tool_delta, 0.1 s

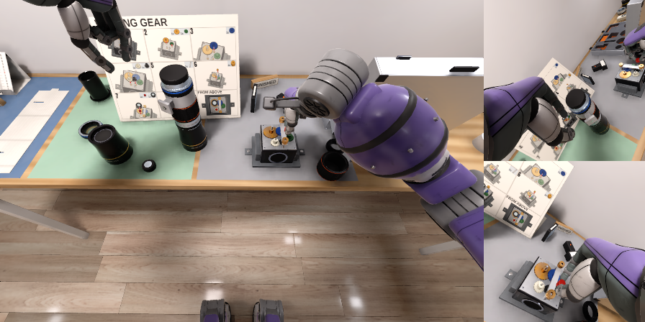R 114 372 342, 0 100 0, 5 0 100, 2, tips 15 35 124, 16 60 126, 6 45 65, -10 41 57. L -220 200 342, 0 100 0, -50 0 -87, 11, tips 15 -28 124, 15 -65 126, 6 -44 74, -10 -40 66. Base. Head 0 57. Camera 523, 0 84 54, 100 0 0

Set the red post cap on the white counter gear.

R522501512500500496498t500509497i501492498m500500500r500500500 L501500499500500500501t500501500i500500500m500500500r500500500 B500500500 E500500
